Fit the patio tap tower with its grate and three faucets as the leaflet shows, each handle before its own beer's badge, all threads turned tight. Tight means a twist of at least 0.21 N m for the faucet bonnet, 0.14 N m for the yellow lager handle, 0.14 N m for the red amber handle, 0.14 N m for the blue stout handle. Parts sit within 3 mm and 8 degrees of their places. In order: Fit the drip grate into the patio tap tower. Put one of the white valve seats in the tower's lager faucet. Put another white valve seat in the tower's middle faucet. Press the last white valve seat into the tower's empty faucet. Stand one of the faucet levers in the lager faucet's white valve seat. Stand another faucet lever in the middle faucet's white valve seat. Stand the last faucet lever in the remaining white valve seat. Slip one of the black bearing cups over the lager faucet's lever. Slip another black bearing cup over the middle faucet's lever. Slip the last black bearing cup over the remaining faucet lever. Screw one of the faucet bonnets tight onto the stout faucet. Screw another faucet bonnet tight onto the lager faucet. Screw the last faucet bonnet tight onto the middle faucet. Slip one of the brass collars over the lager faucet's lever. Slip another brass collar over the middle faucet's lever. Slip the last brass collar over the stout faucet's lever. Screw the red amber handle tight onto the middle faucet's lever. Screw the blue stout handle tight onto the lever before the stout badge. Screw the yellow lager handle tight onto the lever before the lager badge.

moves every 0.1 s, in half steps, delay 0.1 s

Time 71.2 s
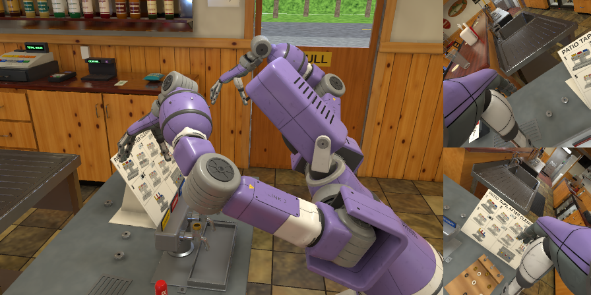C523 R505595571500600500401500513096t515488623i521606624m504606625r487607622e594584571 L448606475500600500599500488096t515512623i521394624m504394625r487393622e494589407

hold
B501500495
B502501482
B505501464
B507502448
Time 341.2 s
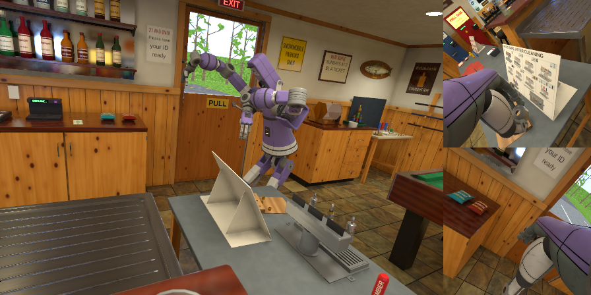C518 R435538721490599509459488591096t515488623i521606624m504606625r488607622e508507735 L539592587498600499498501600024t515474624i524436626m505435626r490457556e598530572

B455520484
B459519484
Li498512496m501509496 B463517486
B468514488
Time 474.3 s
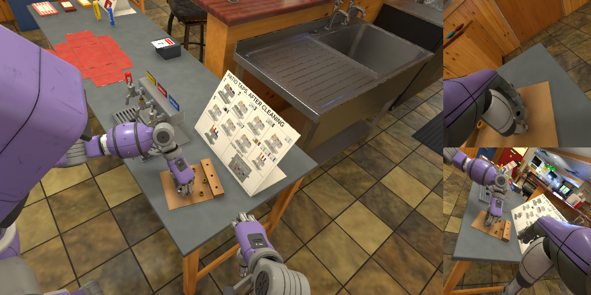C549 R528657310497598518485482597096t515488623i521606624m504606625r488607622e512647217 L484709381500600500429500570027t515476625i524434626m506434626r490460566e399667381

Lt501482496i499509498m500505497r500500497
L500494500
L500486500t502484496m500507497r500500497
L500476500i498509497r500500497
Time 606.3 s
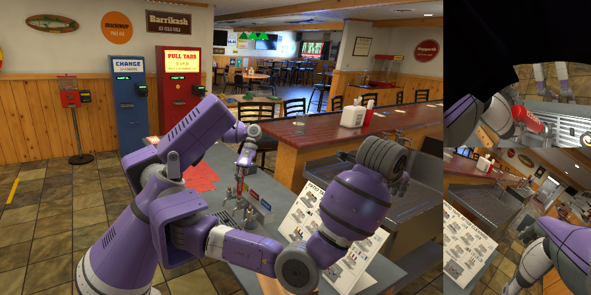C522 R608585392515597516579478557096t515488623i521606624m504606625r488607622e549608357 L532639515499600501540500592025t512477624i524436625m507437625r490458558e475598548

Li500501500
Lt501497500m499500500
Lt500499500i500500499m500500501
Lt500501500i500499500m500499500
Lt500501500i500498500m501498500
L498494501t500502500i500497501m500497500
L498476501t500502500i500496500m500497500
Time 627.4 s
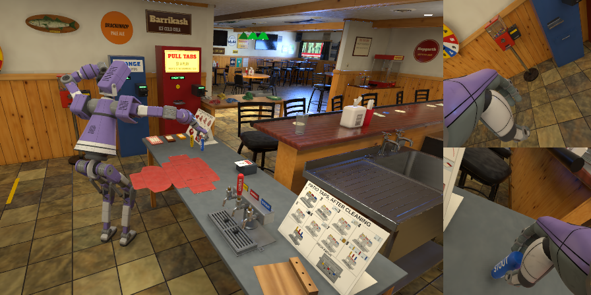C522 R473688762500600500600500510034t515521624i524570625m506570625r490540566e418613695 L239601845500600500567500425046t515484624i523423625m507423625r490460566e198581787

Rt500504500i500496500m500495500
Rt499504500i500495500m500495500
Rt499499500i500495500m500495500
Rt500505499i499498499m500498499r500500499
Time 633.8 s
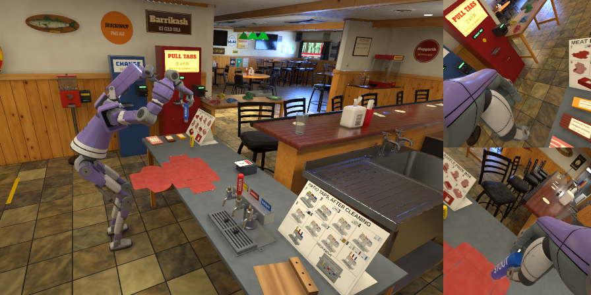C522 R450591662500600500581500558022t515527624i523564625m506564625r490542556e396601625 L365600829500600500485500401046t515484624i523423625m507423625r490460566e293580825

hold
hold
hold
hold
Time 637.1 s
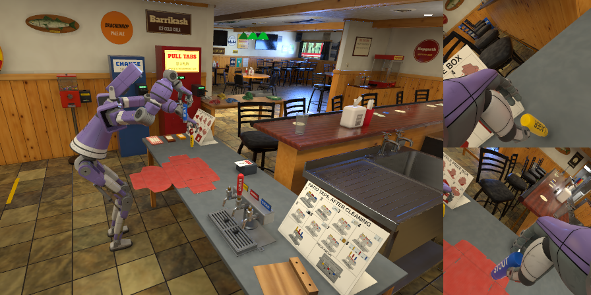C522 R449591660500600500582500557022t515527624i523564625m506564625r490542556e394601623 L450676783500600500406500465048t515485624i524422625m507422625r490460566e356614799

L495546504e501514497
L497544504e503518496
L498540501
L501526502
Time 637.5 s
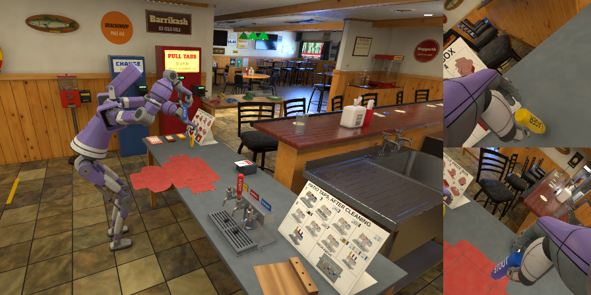C522 R449591660500600500582500557022t515527624i523564625m506564625r490542556e394601622 L449684783500600500406500465048t515485624i524422625m507422625r490460566e356617798

L500514500
hold
hold
hold
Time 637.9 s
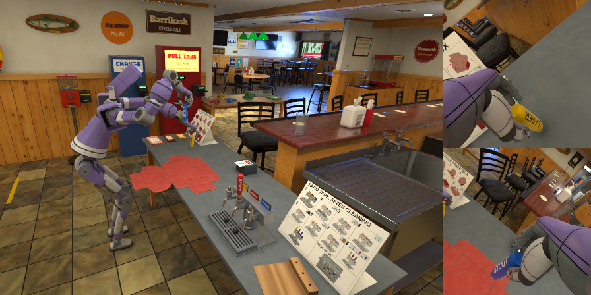C522 R449591660500600500582500557022t515527624i523564625m506564625r490542556e394601622 L449688784500600500406500465048t515485624i523422625m507422625r490460566e356619798

hold
Lt500497500i500502500m500503500
Lt500495500i500505500m500505500
Lt500495500m500505500
Lt500495500i500504500m500505500
Lt500496500i500504500m500505500
Lt500496500i500504500m500505500
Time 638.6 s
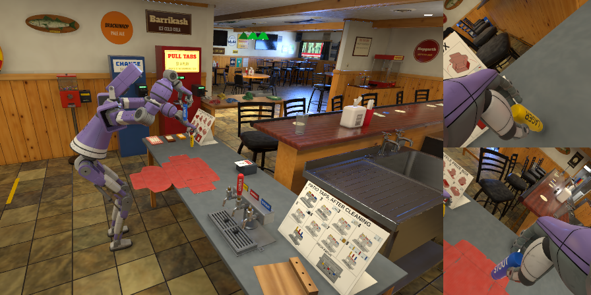C522 R449591660500600500582500557022t515527624i523564625m506564625r490542556e394601622 L449688784500600500406500465038t515480624i523426625m507427625r490460566e356619798

Lt500496500i500504500m500505500
Lt500496500i500504500m500505500
Lt500496500i500504500m500505500
Lt501500500i500504500m499500500
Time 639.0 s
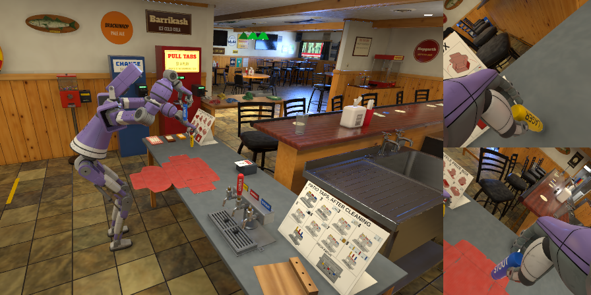C522 R449591660500600500582500557022t515527624i523564625m506564625r490542556e394601622 L449688784500600500406500465028t515475624i523431625m507433625r490460566e356619798

Li500504501
Li500504500
Lt500493499i500501499m500504499
Lt501486497i499503498m500507498r500500498
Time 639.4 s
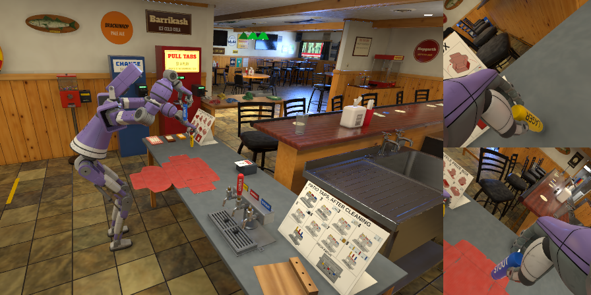C522 R449591660500600500582500557022t515527624i523564625m506564625r490542556e394601622 L449687784500600500406500465027t515476625i524435626m506434625r490460566e356619798

Lm500506498r500500497
L500490500t501487497i499506499m500506498
L500480500t501486496i499507498m500507497r500500497
L500470500t501485496i499508498m500508497r500500497
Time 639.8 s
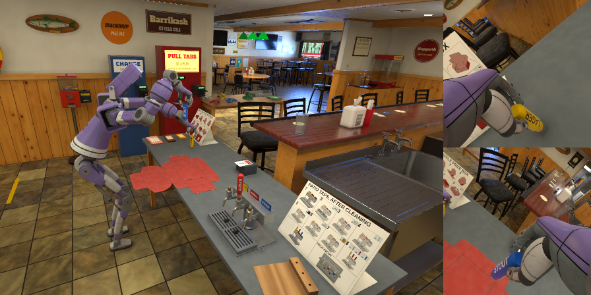C522 R449591660500600500582500557022t515527624i523564625m506564625r490542556e394601622 L449687784500600500406500465024t516473624i523434625m506435625r490460563e356619798

Rt502520494i499489496m500489495r500501499 L500470500
L500478500r500500497
Lt501483495i499508498m500509497
Lt501480494i499509497m500510496r500499497
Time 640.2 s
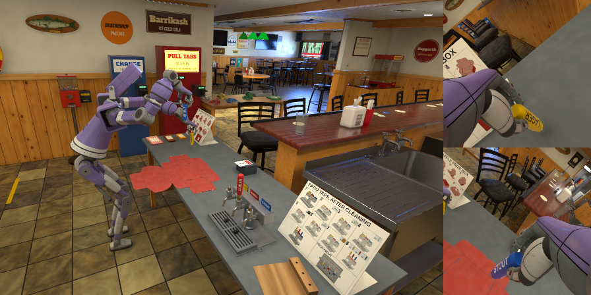C522 R449591660500600500582500557022t515526624i524563625m506564625r490543556e394601622 L449682784500600500406500465023t516473624i523435625m506435625r490460560e356616799

Lt501478493i499510497m500511496
L496496502
L483482510500498500500r500499499
L463464524500492500500
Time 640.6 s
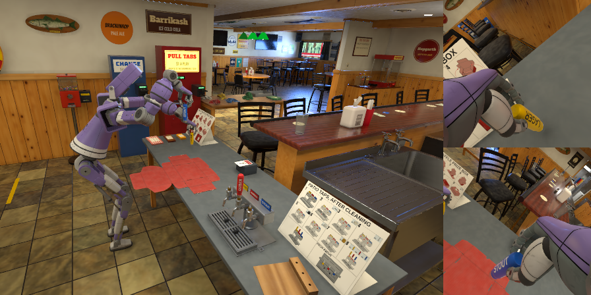C522 R449591660500600500582500557022t515526624i524563625m506564625r490543555e394601622 L449681784500600500406500465023t515472624i524435625m506435625r490459557e356616799

L437450544500486500500e451456559
L412442557501482502500e432446570
L399444563499480503500
L397444567499480503500
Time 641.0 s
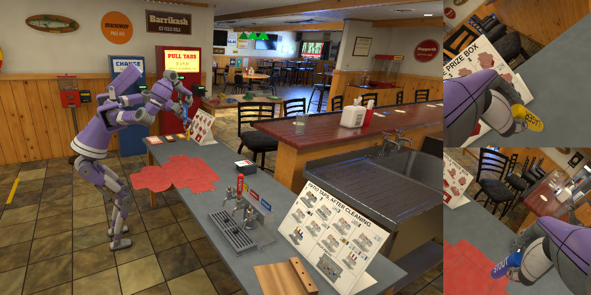C522 R450591660500600500582500557022t515526624i524563625m506564625r490543555e394601623 L437673791500600500410501457023t515472624i524435625m507435625r490458556e346608810

L395450568499480503500
L393448569501478502500e401470554
L394452566499478503500e398476546
L393452569498478501500e393480540
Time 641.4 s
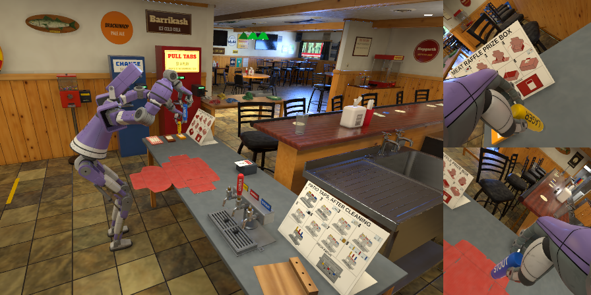C522 R449591660500600500582500557022t515526624i524563625m506564625r490543555e394601622 L416662805500600500417500444023t515472624i524435625m507435625r490458556e327602823

L390456570499478503500
L391452570499478503500
Rt503521494 L395460568499480503500
L400466565499480503500
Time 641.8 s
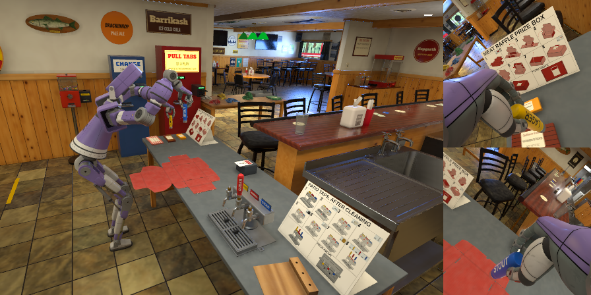C522 R449591660500600500582500557022t515526624i524563625m506564625r490543555e394601623 L394652819501600500426500432022t515472624i524435625m507435625r490458556e305600830

L417480553501482502500t503479493i498510497m499512495r500499499
L438494538501488502500e439510502
L469502519499494503500
L489502510
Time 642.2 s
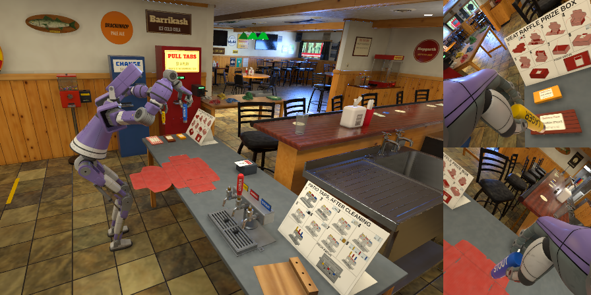C522 R449591660500600500582500557022t516526624i524563625m506563625r490543555e394601623 L377648829501600500435500424022t516472624i524435625m506435625r490457555e288603832

L499502503
hold
hold
hold
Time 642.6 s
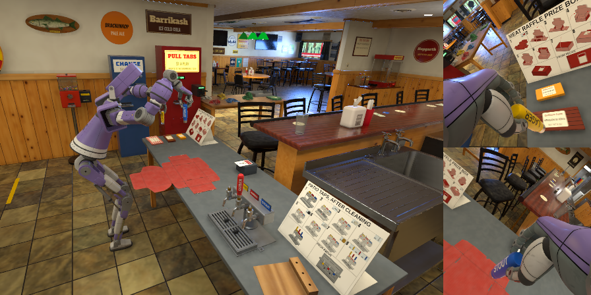C522 R449591660500600500582500557022t516526624i524563625m506563625r490543555e394601622 L376648830500600499436499424022t516472624i524435625m506435625r490457555e287603832

R500494500 L500492500502500499500e501508502
R497478499e510492515 L500476500e502514504
R495456498501500497500e517482527 L500458500501500497500e504516505
R496448500e516472530 L500450500e507508501
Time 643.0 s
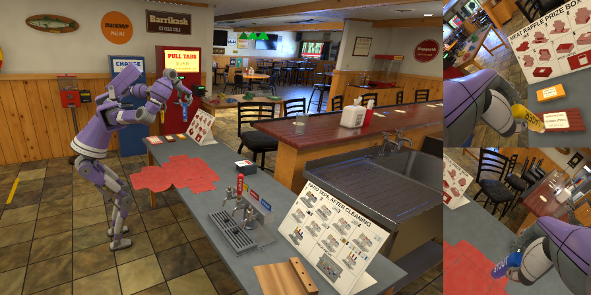C522 R449589660500600500582500557022t516526624i524563625m506563625r490543555e394600623 L376646830500600500436500424022t516472624i524435625m506435625r490457555e287605832

R497456499e508470521 L500458500e504498498
R499460498e503464516 L499458498e505488496
R501456497e498458510 L499456498e504484494
R503460501e494456507 L500460500e506488493
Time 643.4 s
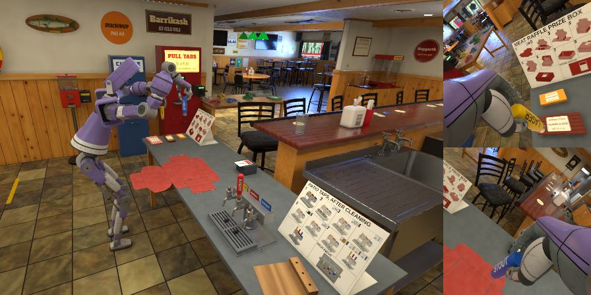C522 R449578659501600501582499557022t516526624i524563625m506563625r490543555e396594628 L376635830501600500436501424022t516472624i524435625m506435625r490457555e288605832

R504474503498500501500e493466503 L502476499e508498489
R506500504e496488502 L501500502499500503500e509516491
R505504502499500503500e497498499 Le506518495
R503508501499500503500 L500510500t501479494
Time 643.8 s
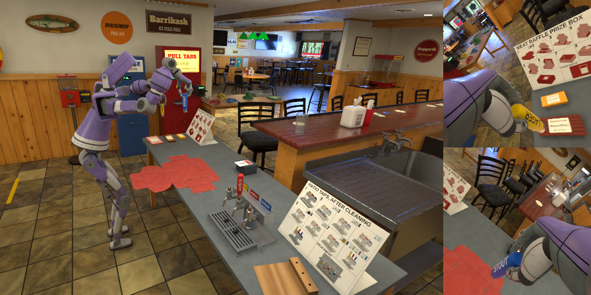C522 R449574660500600500582500557022t516526624i524563625m506563625r490543555e395587629 L376631831500600499436500423022t516472624i524435625m506435625r490457555e289604831

hold
R497494499
hold
B499498500
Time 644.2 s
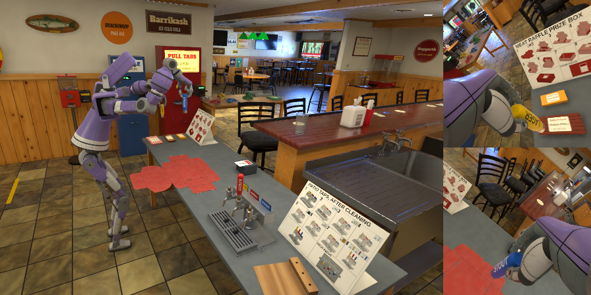C522 R449574660500600500582501557022t516526624i524563625m506563625r490543555e395588629 L376632830500600499436500424022t515473624i524435625m506435625r490457555e290606831

B498495501
B497491501
B496487501
B495483501
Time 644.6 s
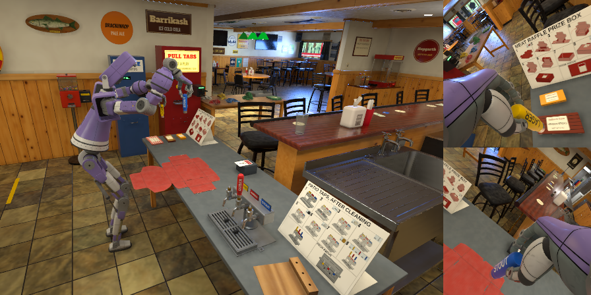C522 R450574658500600499582501557022t516526624i524563625m506563625r490543555e395587628 L376632828500600499436499423022t515473624i524435625m506435625r490457555e290606829

B493480501
B492477502
B491473502
B490470502
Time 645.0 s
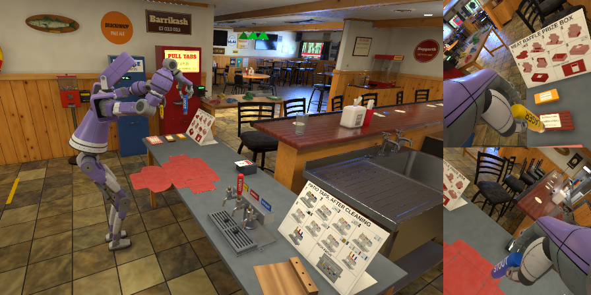C522 R451574650500600499582501558022t516526624i524563625m506563625r490543555e397587620 L376632820500600499436500423022t515473624i524435625m506435625r490457555e290606820

B489468502
B488466503
B488464503
B488462503
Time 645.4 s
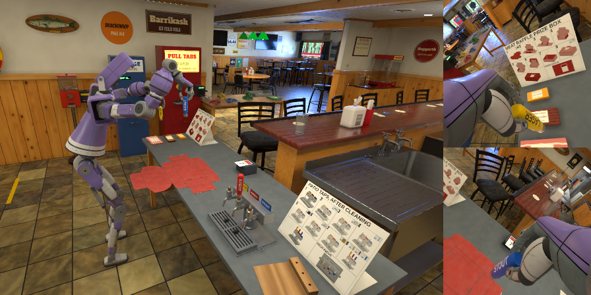C522 R453574636500600500581501558022t516526624i524563625m506563625r490543555e399587607 L377632806500600499437500423022t515473624i524435625m506435625r490457555e291606807

Rt501521494i498490497m499490496 B487460503
B486459503
L499498498 B486459503
B486459503
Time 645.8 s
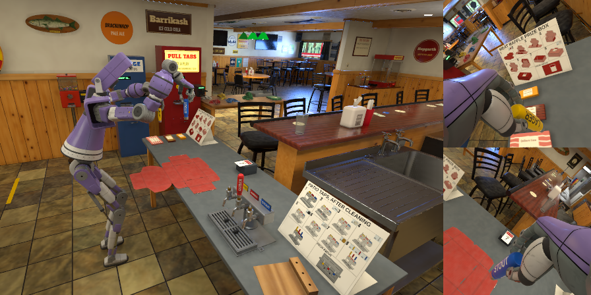C522 R456574620500600500581501559022t516526624i524564625m506563625r490543555e402587591 L378632789500600499437500422022t515473624i524435625m506435625r490457555e292606790

B486458503
B487459503
B487461503
B487461503
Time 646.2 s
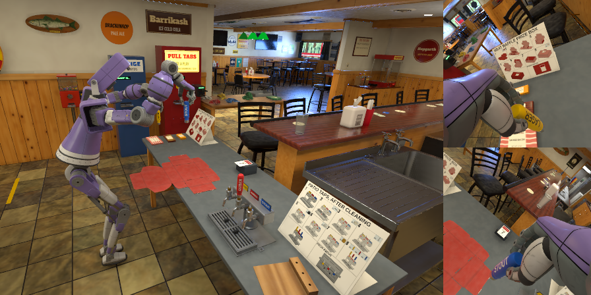C522 R458574604500600500580501559022t516526624i524564625m505563625r490543555e405587574 L380632772500600499438500422022t515473624i524435625m506435625r490457555e293606772

B487463503
B488465502
B489466502
B490469502
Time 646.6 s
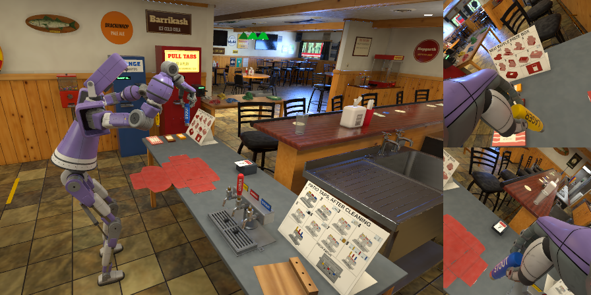C522 R461574590500600500580501560022t516526624i524564625m505563625r490543555e407587559 L381632757500600499438500421022t515473624i524435625m506435625r490457555e294606756

B491472502
B491475502
B493479502
B494482502
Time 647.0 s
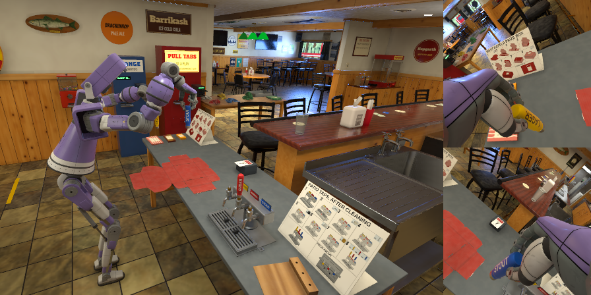C522 R463574579500600500580501561022t516526624i524564625m505563625r490543555e410587547 L382632746500600500439500421022t515473624i524435625m506435625r490457555e296606744

B495485501
B496489500
B498493500
hold
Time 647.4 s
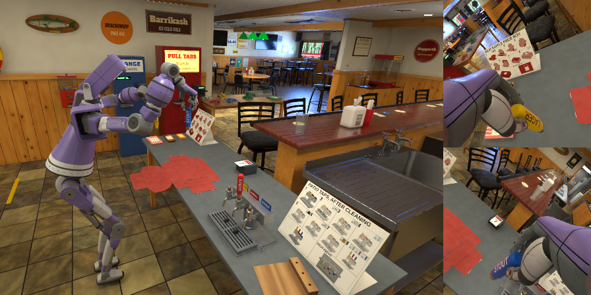C522 R464574573500600500579501561022t516526624i524564625m505563625r490543555e411587541 L383631740500600500439500421022t515473624i524435625m506435625r490457555e296606737

Lt500479493 B500499500
B500498500
B501495500
B501493501
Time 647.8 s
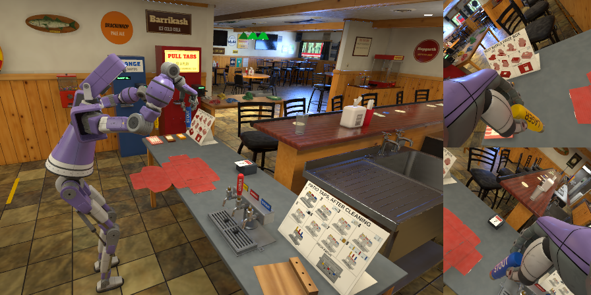C522 R464574573500600499579501561022t516526624i524564625m505563625r490543555e411587540 L383632740500600499439499421022t514472624i524435625m506435625r490457555e297606736

Rt500521494i498489497 B501491500
B502489500
B503487500
B503486501
